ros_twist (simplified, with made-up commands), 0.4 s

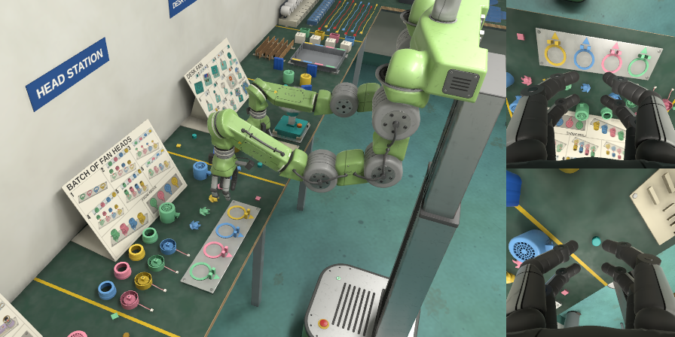R 570 -125 100, 0 0 -100, -65 -76 0, 31, tips 19 -24 147, 18 23 147, -18 23 147, -18 -23 147. L 519 279 220, 0 0 -100, -12 99 0, 30, tips 18 23 146, 18 -23 147, -18 -23 147, -18 23 146. Base. Camera 58 1236 1197, 28 -72 -64, -92 -38 3

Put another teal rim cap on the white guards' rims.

right_twist: {linear: {x: 0.000, y: 0.006, z: -0.030}, angular: {x: 0.00, y: 0.00, z: -1.13}}
right_gripper: {position: 0.031}
right_thumb: {thumb_x: 0.000, thumb_y: 0.000, thumb_z: 0.000}
right_index: {index_x: 0.000, index_y: 0.000, index_z: 0.000}
right_middle: {middle_x: 0.000, middle_y: 0.000, middle_z: 0.000}
right_ring: {ring_x: 0.000, ring_y: 0.000, ring_z: 0.000}
left_twist: {linear: {x: 0.000, y: 0.000, z: 0.000}, angular: {x: 0.00, y: 0.00, z: 0.00}}
left_gripper: {position: 0.030}
left_thumb: {thumb_x: 0.000, thumb_y: 0.000, thumb_z: 0.000}
left_index: {index_x: 0.000, index_y: 0.000, index_z: 0.000}
left_middle: {middle_x: 0.000, middle_y: 0.000, middle_z: 0.000}
left_ring: {ring_x: 0.000, ring_y: 0.000, ring_z: 0.000}
cmd_vel: {linear: {x: 0.000, y: 0.000}, angular: {z: 0.000}}
